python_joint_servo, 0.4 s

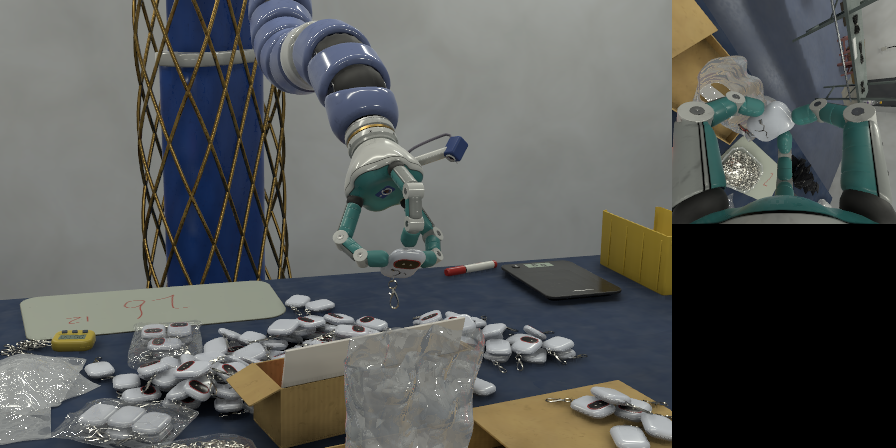R joints 33 17 9 12 12 -17 56, 788 -876 1060, 54 -53 -65, -33 -85 41, 34, tips 0 -32 133, 15 9 129, -22 14 132. Torso joints 788. Camera 1153 -1696 1323, -47 85 -25, 87 49 1
arm.servo_j([0.569, 0.296, 0.163, 0.208, 0.217, -0.292, 0.979])
arm.gripper.move(0.034)
arm.move_thumb(0.000, -0.032, 0.133)
arm.move_index(0.015, 0.009, 0.129)
arm.move_middle(-0.022, 0.014, 0.132)
torso.move(0.788)

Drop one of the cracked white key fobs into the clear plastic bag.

arm.servo_j([0.634, 0.354, 0.100, 0.103, 0.125, -0.203, 0.969])
arm.gripper.move(0.019)
arm.move_thumb(0.000, -0.025, 0.130)
arm.move_index(0.015, 0.009, 0.128)
arm.move_middle(-0.018, 0.006, 0.129)
